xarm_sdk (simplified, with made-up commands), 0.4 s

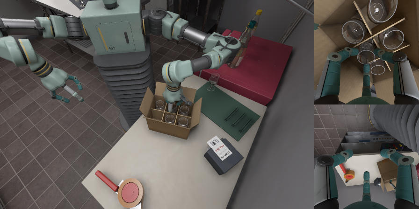R 391 -184 260, 2 21 -98, -35 92 19, 75, tips 0 -45 146, 40 23 146, -39 23 146. L 401 259 135, -3 0 -100, 94 -34 -3, 44, tips 0 28 147, 26 -16 147, -27 -16 147. Base. Camera 800 198 754, -55 -2 -83, 5 100 -6
right.set_servo_cartesian([391.0, -184.4, 259.9, 169.0, 5.1, -160.0])
right.set_gripper_position(447)
right.move_thumb(0.0, -45.2, 146.4)
right.move_index(39.5, 22.5, 146.4)
right.move_middle(-39.4, 22.7, 146.4)
left.set_servo_cartesian([401.0, 259.3, 135.4, -178.4, 0.3, 70.0])
left.set_gripper_position(264)
left.move_thumb(0.0, 28.3, 146.5)
left.move_index(26.1, -15.5, 146.7)
left.move_middle(-27.2, -15.9, 146.6)
base.move(0.0, 0.0, 0.0)

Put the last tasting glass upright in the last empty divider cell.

right.set_servo_cartesian([390.3, -184.9, 260.2, 169.1, 5.1, -160.0])
right.set_gripper_position(450)
right.move_index(39.7, 22.3, 146.3)
right.move_middle(-39.8, 22.4, 146.3)
left.set_servo_cartesian([398.2, 272.3, 231.5, -178.5, 0.3, 75.5])
left.set_gripper_position(307)
left.move_thumb(0.0, 33.4, 146.6)
left.move_index(29.1, -17.6, 146.7)
left.move_middle(-30.2, -17.9, 146.6)
